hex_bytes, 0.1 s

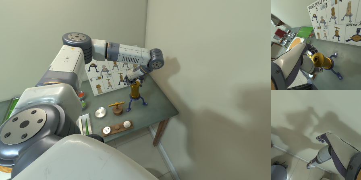R 306 166 -17, 0 100 0, 93 0 37, 96, tips 15 -12 123, 21 106 124, 4 106 125, -13 107 122, -28 104 102. L -4 482 496, 1 100 0, 97 0 -24, 62, tips 15 -8 125, 24 -85 126, 7 -85 125, -10 -41 66, -22 -39 59. Base. Head 39 47. Camera 682, 0 74 68, 100 0 0

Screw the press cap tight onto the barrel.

8008008008008008000008008008008008008008008008008008008008008008008037FC80080E7FE80B6D38007EF8008008188007F9821800800800800800800800800800800800800
